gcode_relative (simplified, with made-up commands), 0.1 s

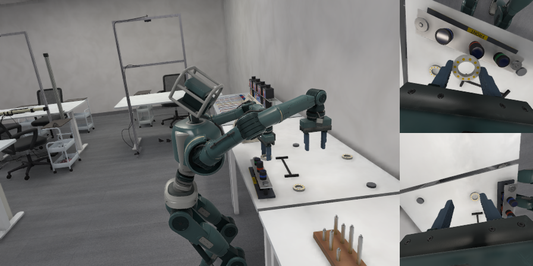R 499 -315 268, 1 1 -100, -100 3 -1, 55. L 355 -95 153, 0 0 -100, -9 100 0, 55. Base. Camera 13 -1384 747, 2 95 -32, 99 -6 -11

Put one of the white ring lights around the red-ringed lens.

T2 G91 G1 X-6.1 Y3.6 Z-2.9 A0.0 B0.0 C-1.0 S44.6
